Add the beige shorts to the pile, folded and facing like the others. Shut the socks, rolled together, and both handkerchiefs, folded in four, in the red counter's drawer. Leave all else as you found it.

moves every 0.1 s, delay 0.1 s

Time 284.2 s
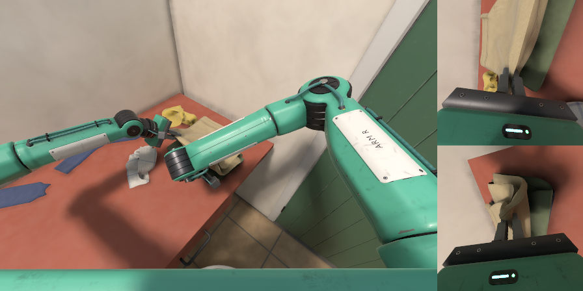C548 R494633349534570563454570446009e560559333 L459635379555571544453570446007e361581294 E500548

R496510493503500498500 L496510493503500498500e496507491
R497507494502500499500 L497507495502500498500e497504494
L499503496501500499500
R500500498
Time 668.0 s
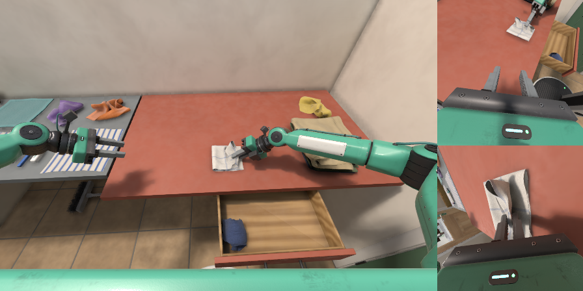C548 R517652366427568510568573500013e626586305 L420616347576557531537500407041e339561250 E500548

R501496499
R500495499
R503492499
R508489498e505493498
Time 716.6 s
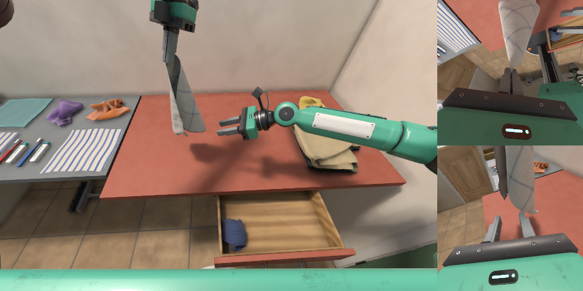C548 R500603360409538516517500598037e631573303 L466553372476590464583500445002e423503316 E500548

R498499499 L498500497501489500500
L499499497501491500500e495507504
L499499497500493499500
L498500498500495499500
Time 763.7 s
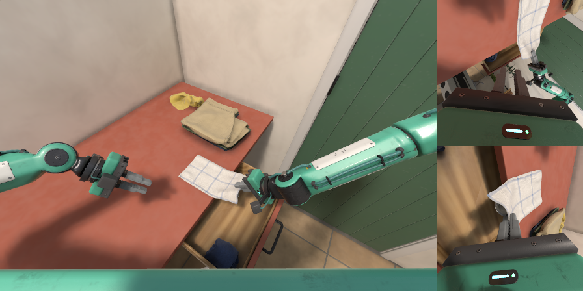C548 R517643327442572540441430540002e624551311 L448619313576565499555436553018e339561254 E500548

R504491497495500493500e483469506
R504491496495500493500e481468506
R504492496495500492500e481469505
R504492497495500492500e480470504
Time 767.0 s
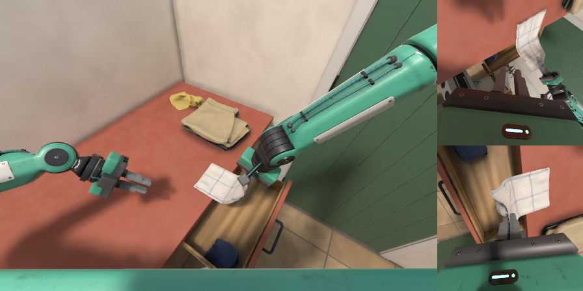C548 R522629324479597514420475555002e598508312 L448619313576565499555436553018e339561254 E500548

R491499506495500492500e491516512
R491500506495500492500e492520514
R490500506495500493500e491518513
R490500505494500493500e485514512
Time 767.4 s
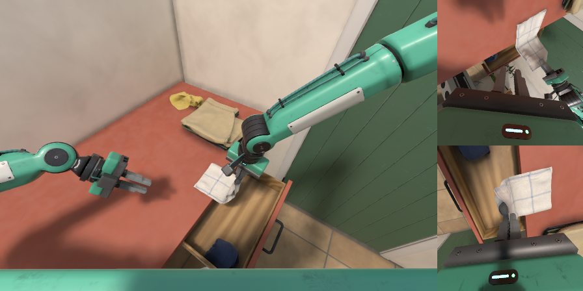C548 R518628327490599508418487556002e594514317 L449619313576565499555436553018e340561254 E500548

R490500505495500492500
R490501506495500492500
R489501507495500492500
R490501507495500493500
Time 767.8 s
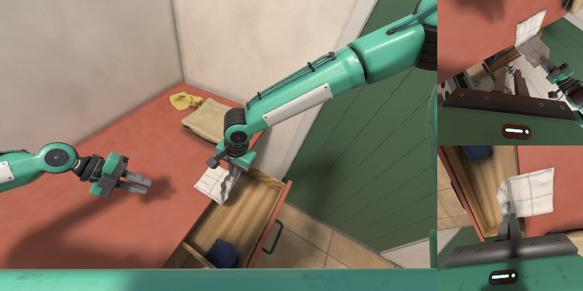C548 R513629330503600498418503557002e586518322 L449620313576565499555436553018e340561254 E500548

R489501506495500493500
R488503507495500492500
R487506508495500492500
R486508509495500492500
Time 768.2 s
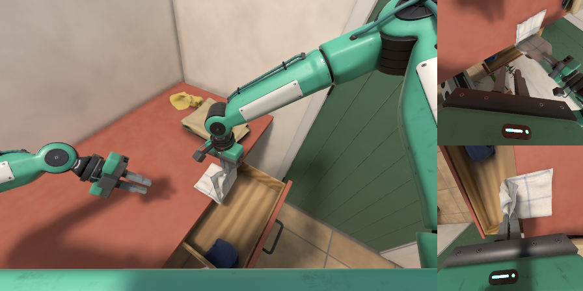C548 R508630333514598490419517556002e576522325 L449619313576565499555436553018e339561254 E500548

R486510509495500492500e467517507
R486511509495500492500e466518506
R486512508496500493500e468522506
R487514508496500493500e469522504
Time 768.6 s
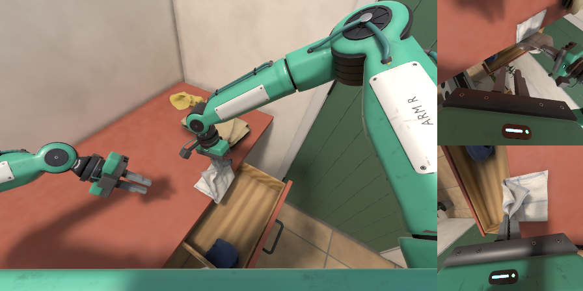C548 R501634338526595482422532554002e562529329 L449619313576565499555436553018e340561254 E500548

R488515507495500493500e469527504
R490514506495500493500e477531504
R492512504497500495500e485532504
R495510503498500496500e491526502
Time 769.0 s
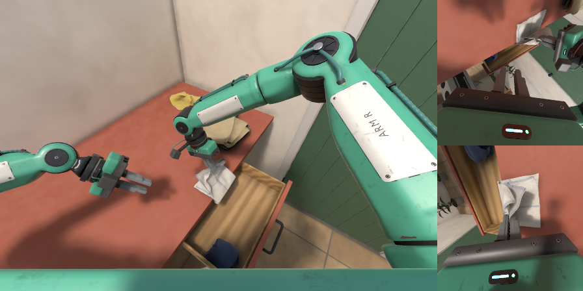C548 R496641341536590475426544551002e551540331 L449620313576565499555436553018e340561254 E500548

R497507502498500497500e492520501
Re494513501
R500501499
hold
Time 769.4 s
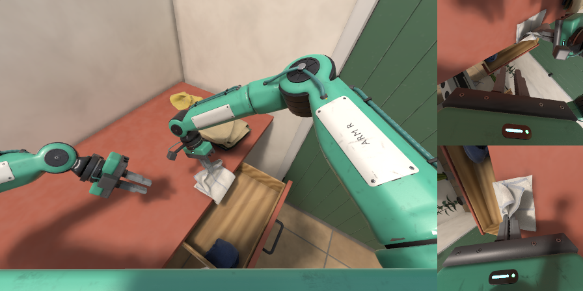C548 R494644343540587472428549550002e548549331 L449619313576565499555436553018e340561254 E500548

hold
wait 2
R501498500
R502498500
hold
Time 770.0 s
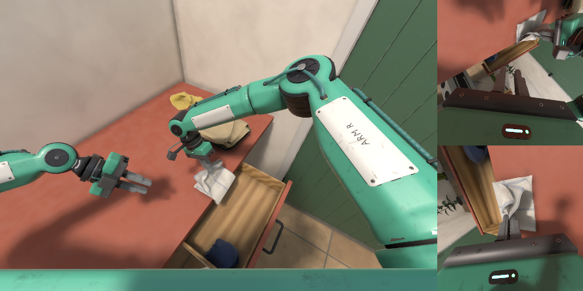C548 R494644343540587472428548550002e548549331 L449620313576565499555436553018e340561254 E500548

hold
hold
R500500499499500499500
R500502499499500498500
R500503500498500496500
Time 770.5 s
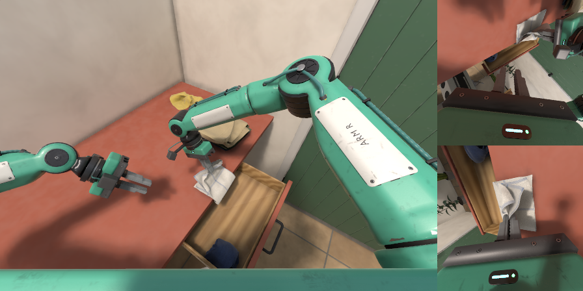C548 R494644343540587472428549549002e548549331 L449620313576565499555436553018e340561254 E500548

R500504500497500495500e490517499
R499505500497500495500e490521499
R499506500496500494500e487523498 Le500499502
R499506500495499493500
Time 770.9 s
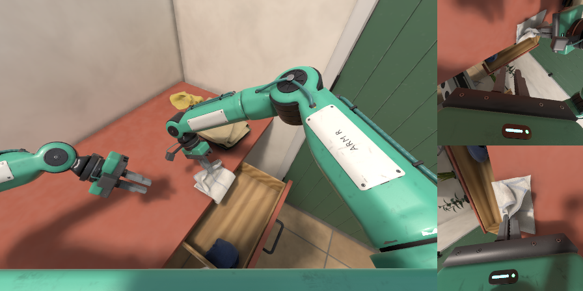C548 R493645343547582468432557547002e545554331 L449619313576565499555436553018e340560254 E500548

R500507500496499493500
R500507500496500493500
R499506500496500493500
R500505499496500494500
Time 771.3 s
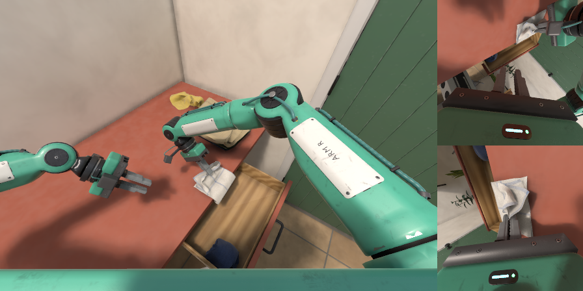C548 R492649344555574462439567542002e538562329 L449619313576565499555436553018e340560254 E500548

R500504499497500495500
R500502500498500497500
R501502499498500498500
R501500499
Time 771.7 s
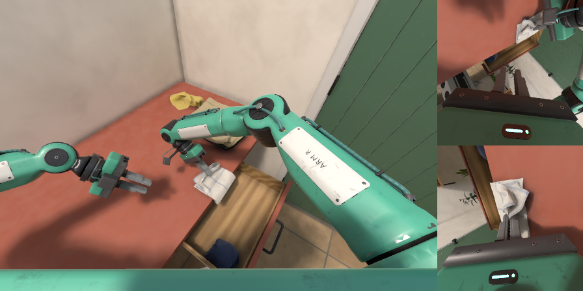C548 R492651344559569459443572539002e532568327 L449619313576565499555436553018e340560254 E500548

hold
R501499499
hold
R501499499500500500510
R501498499500500500509
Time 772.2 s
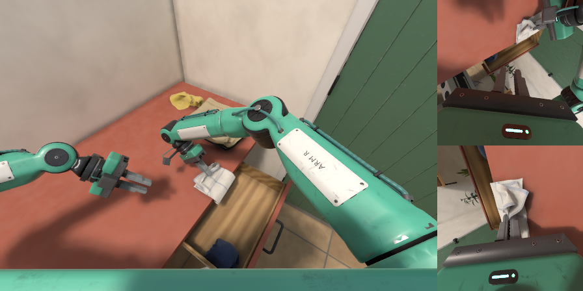C548 R492651344560568458444573539002e531569327 L449619313576565499555436553018e340560254 E500548

R501497499500500500511
hold
R501496499
R498493501
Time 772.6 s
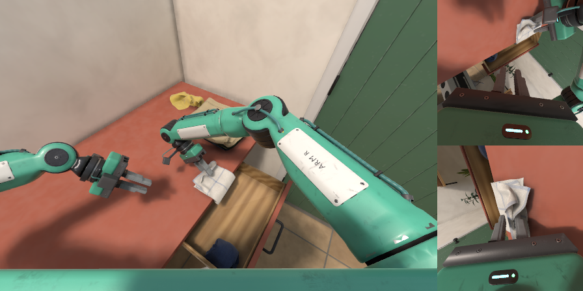C548 R492651344560568458444573538018e531569327 L449619313576565499555436553018e340560254 E500548

R494490504
R490487506
R488484507
R486482508
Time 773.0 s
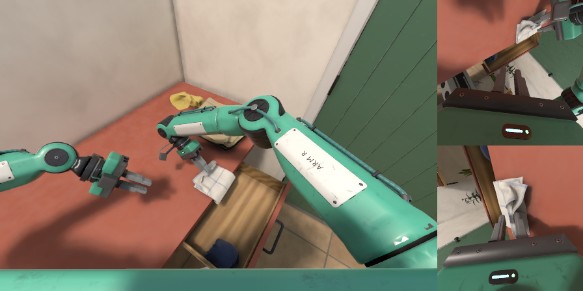C548 R488646346560568458444573539018e529568326 L449619313576565499555436553018e340560254 E500548

R487483508
R492489505
hold
hold
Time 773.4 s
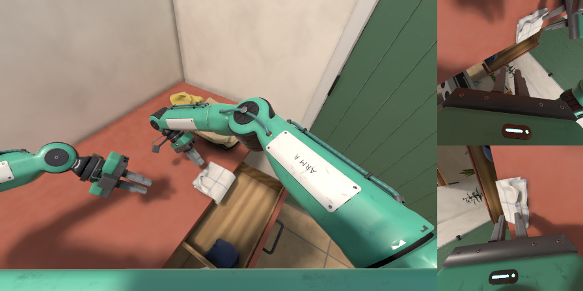C548 R484641350560568458444573539018e523568324 L449619313576565499555436553018e340560254 E500548

hold
hold
L501499499502502501500
L501499499504503501504
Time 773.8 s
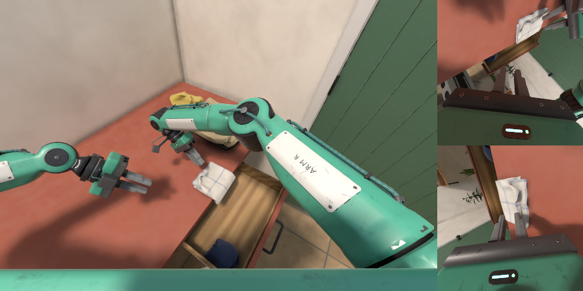C548 R484641350560568458444573538018e522568324 L449619313576565499556436553018e340560254 E500548

L501500499505504502500
L501500499507505502504
L501500500509507503500
L501502500510508503503
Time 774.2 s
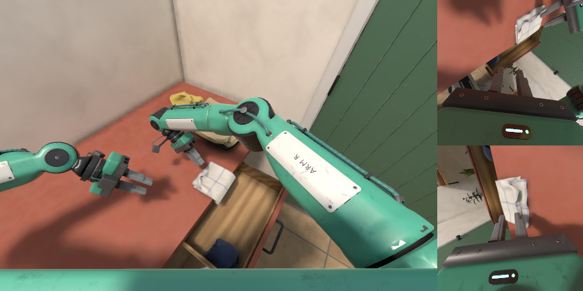C548 R484641350560568458444573539018e522568324 L449619313574567500560433543026e340560255 E500548

L501503501511508503500
L501503501511509504504
L502503501511509504500
L502503502511508503504
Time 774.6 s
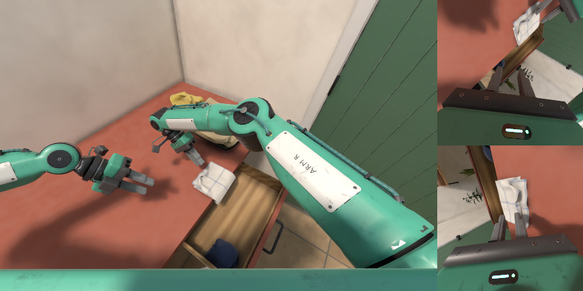C548 R484641350560568458444573539018e522568324 L449621314571570501568431523033e340561256 E500548

L502503502511508503500
L502504502511509504504
L503504502511509504500
L503504502511508503503
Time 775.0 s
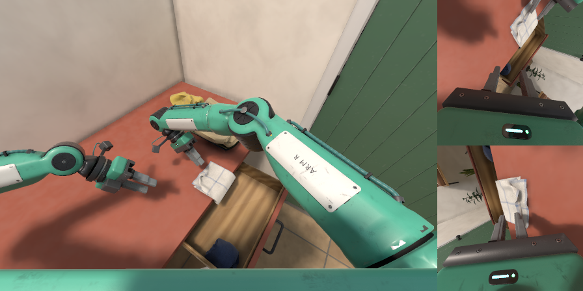C548 R484641350560568458444573539018e522568324 L449623315568573504573432503041e341561258 E500548

L503505502511508503500
L503505503510508504504
L503505503510508504500
L502506503511508503504
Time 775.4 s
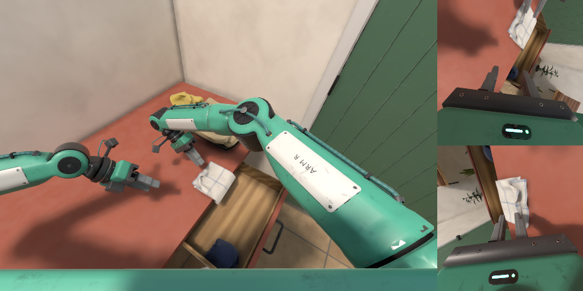C548 R484641350560568458444573539018e522568324 L450625317565575508575437483048e341561260 E500548

L503506503511509503500
L503506503511509504503
L504506504511508504500e502498509
L505507504511508503504
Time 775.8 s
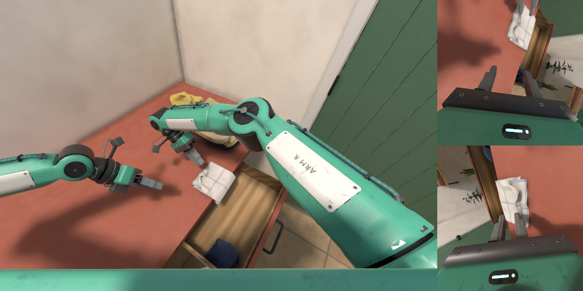C548 R484641350560568458444573539018e522568324 L451629319563577512575445463055e342562262 E500548

L506508504511508503500
L507510503511509504503
L508510503511509504500
L508511505511508503504
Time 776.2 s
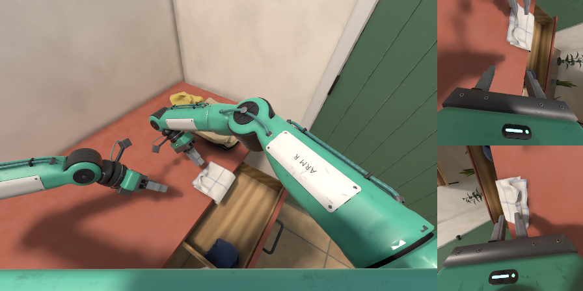C548 R484641350560568458444573539018e522568324 L453633321561577516571456445062e343563266 E500548

L509512505511508503500
L509514504511508504503
L511514504511508504500
L511514505511508503504
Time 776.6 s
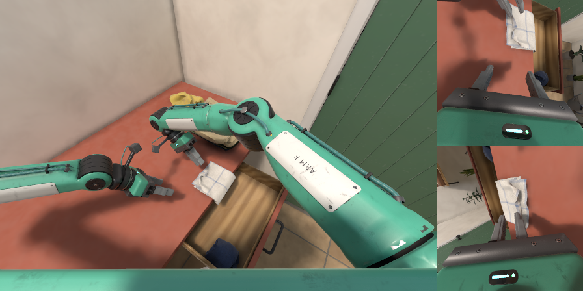C548 R484641350560568458444573539018e522568324 L457639323560577522565469431069e345565272 E500548

L511514506511508503500
L511515506511509504503
L512515505511509504500
L513516505511508503503
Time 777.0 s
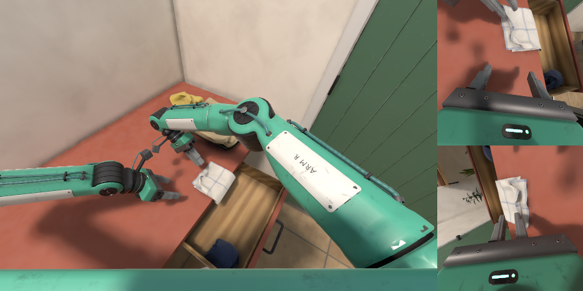C548 R484641350560568458444573539018e522568324 L461645326559576526556484419076e349569278 E500548

L511514505509507503500
L510511504508506502500
L507508502506504502500
L505506501504503501500
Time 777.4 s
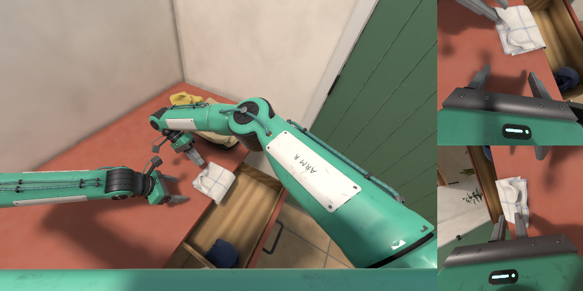C548 R484641350560568458444573539018e522568324 L466651328560574530548497412079e352575283 E500548

L503503501
hold
hold
hold
R501499498501500501500
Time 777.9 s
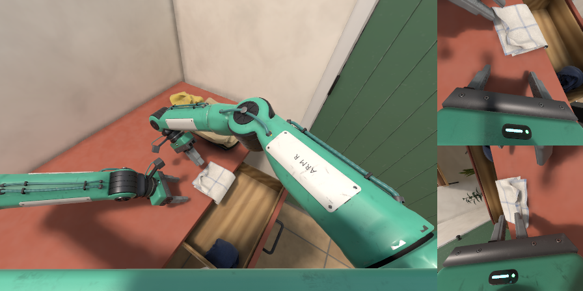C548 R484641350560568458444573539018e522568324 L466653329560574531546500411079e353577284 E500548

R502499498502500503503e503495503
R503500499503500505500e508491505
R503501499504500506500
R504501498505500507500
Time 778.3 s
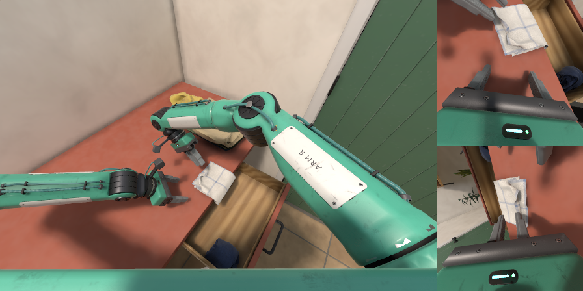C548 R484642349557572461440569541021e525565325 L466653329560574531546500411079e353577284 E500548

R504501498506500509504
R504501498507500510500
R504501498507500510500
R504501498506500510500
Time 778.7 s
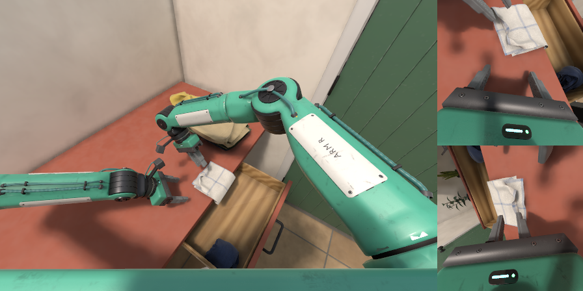C548 R485643349547582468432557547025e535559329 L466653329560574531546499411079e353577284 E500548

R504502498506500510504e521488505
R504502498506500509500
R503501498506500509500
R503501498506501510500
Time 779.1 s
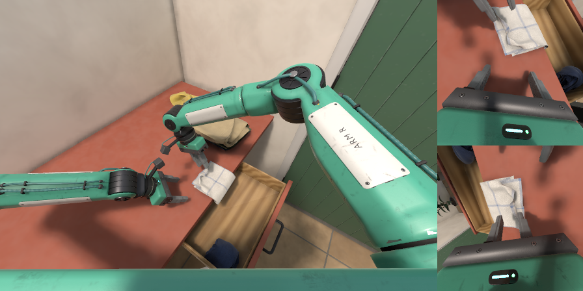C548 R486643349536590475426544551029e545552331 L466653329560574531546500411079e353577284 E500548

R504502498506501510500
R504504498507500510500
R504506498507500509503
R503508498506500509500
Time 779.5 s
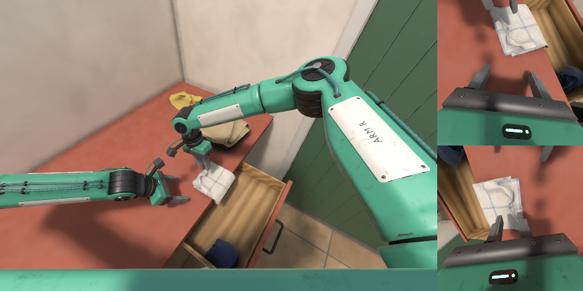C548 R487645348521597486420525555029e555549332 L466653329560574531546500411079e353577284 E500548

R503510498506500509500
R503512498505500508500e512503501 L501499499
R502513499504500506500
R501513499503500504500
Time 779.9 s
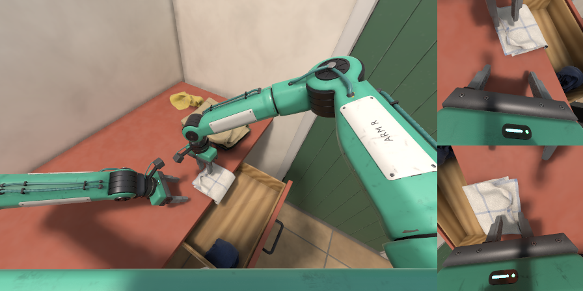C548 R488650348509599494418511556032e562550332 L466653329560574531546499411079e353577283 E500548

R501512498502500502500
R502507499501500501500
hold
hold
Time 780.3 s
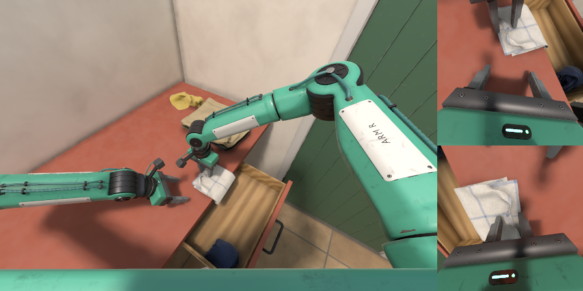C548 R489655348506600496418507557032e564552332 L466653329560574531546499411079e353577283 E500548

hold
R500499499500500500483
hold
hold
hold
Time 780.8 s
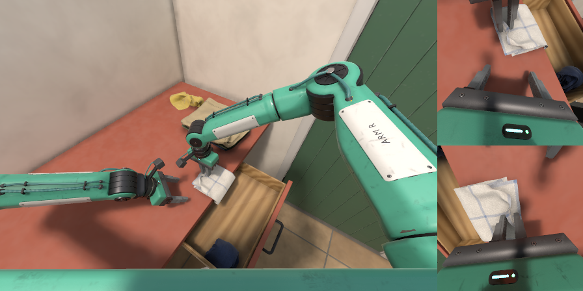C548 R488655348506600496418507557015e564552333 L466653329560574531546500411079e353577284 E500548

R501499499500500500484
hold
R501500499
hold
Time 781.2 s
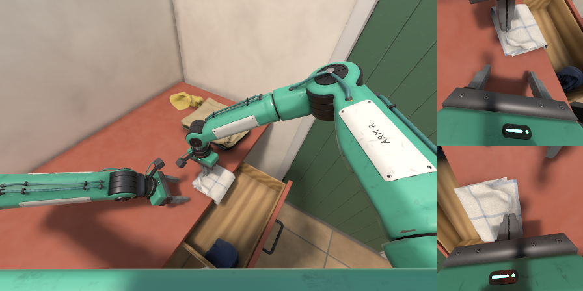C548 R488655348506600496418508557002e564552333 L466653329560574531546500411079e353577284 E500548

hold
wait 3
R501497499
R502495499499500499500
R502492499498500498500
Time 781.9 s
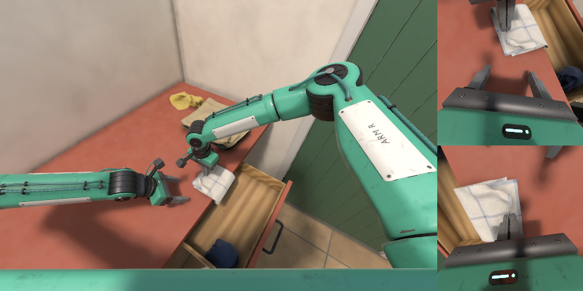C548 R488655347506600496418508557002e564552333 L466653329560574531546500411079e353577284 E500548

R502490498498500497500
R503489498497500495500
R503488497496500495500
R503487497496500495500e492493499
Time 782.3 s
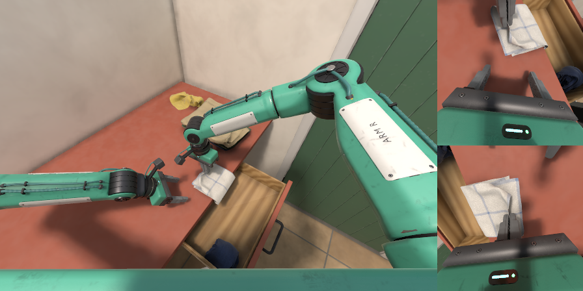C548 R489651347511599492418514556002e563551332 L466653329560574531546500411079e353577284 E500548

R503488497497500495500
R504488497497500494500
R504489496496500494500
R504491497496500495500
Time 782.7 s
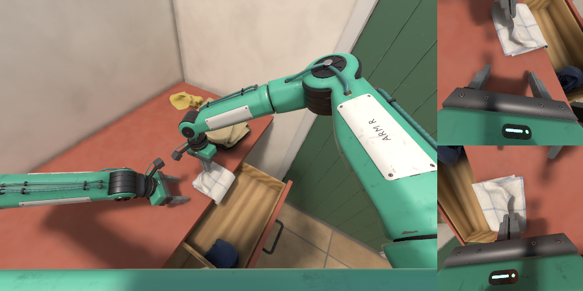C548 R490646346519597487420523555002e560548332 L466653329560574531546500411079e353577284 E500548

R503493497497500496500
R503495498
R503496498499500498500
hold
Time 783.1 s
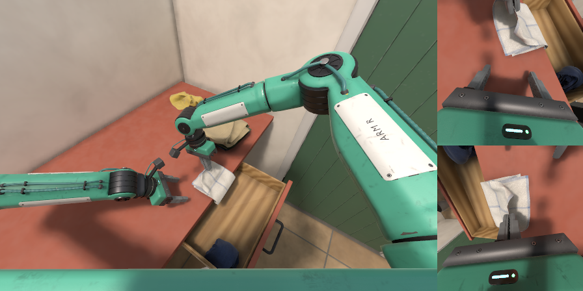C548 R491643346525595483421530554002e558547332 L466653329560574531546500411079e353577284 E500548

hold
hold
hold
R501499499501500501500 L500498500500502500500
R501499499501500502500 L498497501500504500495
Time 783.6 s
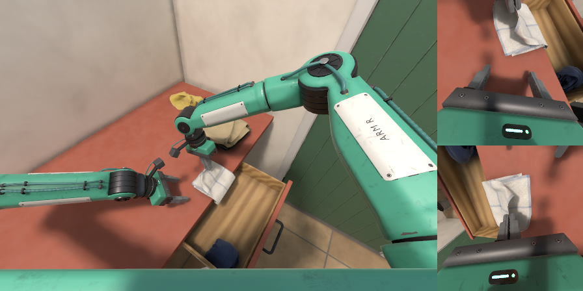C548 R492643345526595482422531554002e557547332 L466653329560574531546500411079e353577284 E500548

R501499499502500503500 L497497503501506500500
R501499499503500504500 L496496505501507499495e503479510
R502498499503500505500 L495494507500509499500e503471513
R502498499503500505500 L494493509500511498494e505472513
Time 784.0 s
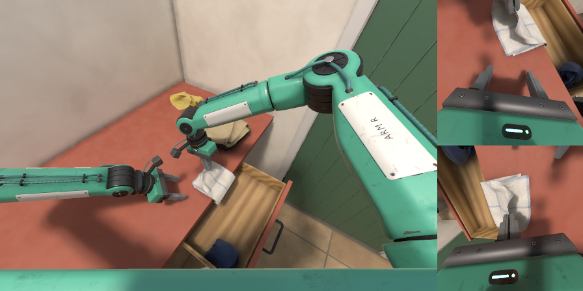C548 R492643345522596485421526555002e560546332 L465652330563573526539500408069e353571285 E500548

R502499499504500506500 L494493509501512498500e505482509
R501499499505500506500 L495494509501512498494e502496503
R501499498504500506500 L497494507501512498500
R501498498504500506500 L498494507501512498494
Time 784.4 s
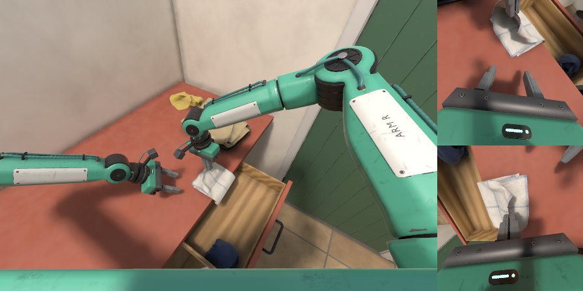C548 R492643345514599491419516556002e565545332 L462650335568571515523499403057e354563288 E500548

R501499499504500506500 L500495506501512498500
R501499499504500506500 L503496505500512498497
R501499499503500505500 L505497504500512498500
R501499499503500505500 L505497503500512498500
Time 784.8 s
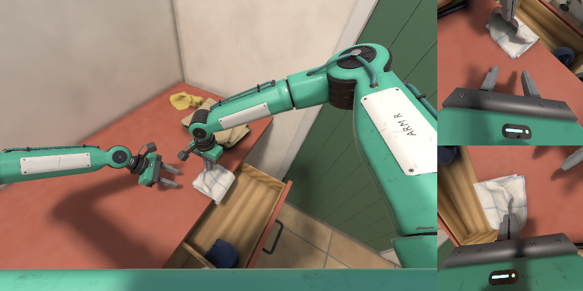C548 R492643345505600497418506557002e571544331 L461648338572569503505500400048e354569288 E500548

R501499499503500505500 L506497503500512498500
R502499498503500504500 L506497504500512498496
R502499499503500504500e505497499 L506498504500512499500
R501499499503500504500 L507498505500512499500
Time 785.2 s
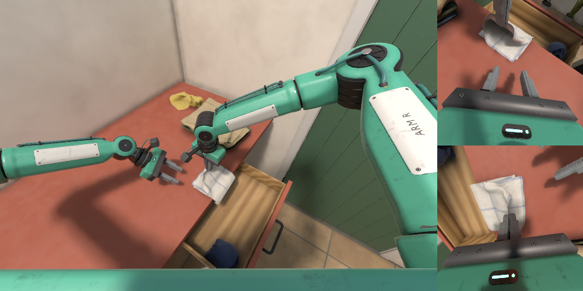C548 R492642345498600501418498557002e574543331 L463647340574566490487499401044e357573292 E500548

R501498499503500504500 L507499505500512499500e515506518
R501499499503500504500 L507499506499512498496e515504518
R501499499503500504500 L508498506499512498500
R501499499502500504500 L508498506500512499500
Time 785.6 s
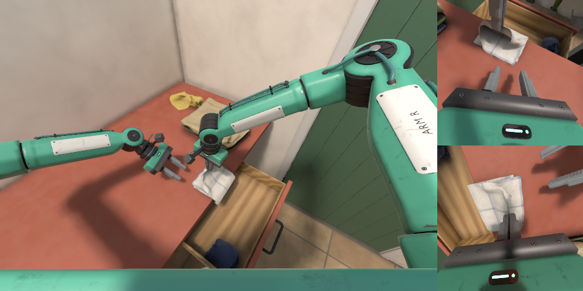C548 R492642345493600505418491556002e577541330 L466647342572565476469499405040e363575298 E500548

R501499499502500505500 L508499506500512499500
R501499499503500505500 L508498506500511499497
R501499499503500503500 L508499505500510499500
R501499499502500503500 L507499505500509499500
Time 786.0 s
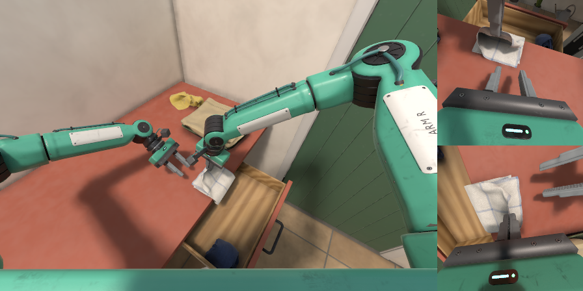C548 R492642345486599509419484556002e580542330 L469646345568563463453500412037e370577305 E500548

R501499499502500502500 L505499504500506499500
R501499499501500502500 L504498503500504499500
R500499498
hold
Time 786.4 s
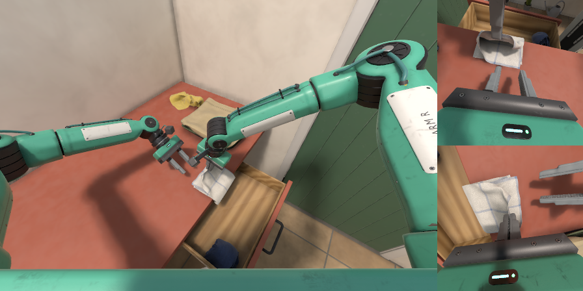C548 R492642345483598511419480556002e582542329 L471646347565561456444500417037e375579309 E500548

hold
hold
L503500497
L506500494500500500497
